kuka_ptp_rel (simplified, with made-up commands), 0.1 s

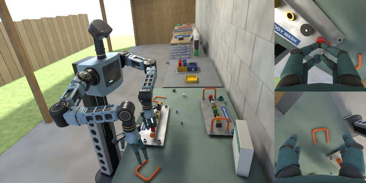R joints 53 73 -51 97 -100 94 44, 457 -416 1020, 1 1 -100, -91 42 0, 112, tips 18 -65 131, 19 65 131, -19 65 131, -19 -65 131. L joints 83 -12 -103 67 -93 77 43, 415 -131 947, 2 1 -100, 80 -60 1, 3, tips 19 8 130, 19 -11 130, -19 -6 131, -19 6 131. Torso joints 783. Base. Camera 797 -918 1607, -44 79 -43, 89 43 -12

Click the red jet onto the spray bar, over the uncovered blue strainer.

R: PTP_REL {A1 0.04, A2 -0.05, A3 0.00, A4 -0.03, A5 -0.02, A6 0.05, A7 0.00}
L: GRIP(0.0)
